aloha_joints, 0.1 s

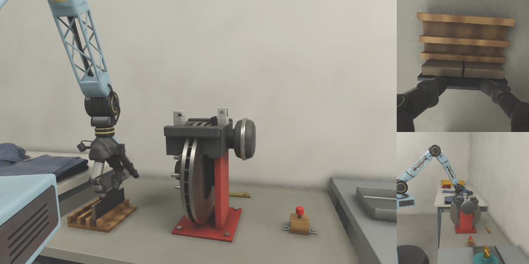R joints 3 40 -5 111 6 29 11, 670 -70 105, 0 0 -100, 92 -38 0, 47, tips 0 -36 176, 30 124 157, 0 35 179, -30 122 160. Torso joints 474. Base. Camera -198 -277 414, 98 -10 -15, -11 -99 -2
[0.046, 0.707, -0.084, 1.939, 0.105, 0.501, 0.192, 0.31, 0.000, -0.036, 0.176, 0.030, 0.124, 0.157, 0.000, 0.035, 0.179, -0.030, 0.122, 0.160, 0.474, 0.000, 0.000, 0.000]

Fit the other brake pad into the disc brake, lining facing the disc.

[0.046, 0.707, -0.084, 1.939, 0.105, 0.500, 0.192, 0.19, 0.000, -0.014, 0.168, 0.030, 0.119, 0.162, 0.000, -0.001, 0.165, -0.030, 0.119, 0.162, 0.474, 0.000, 0.000, 0.000]
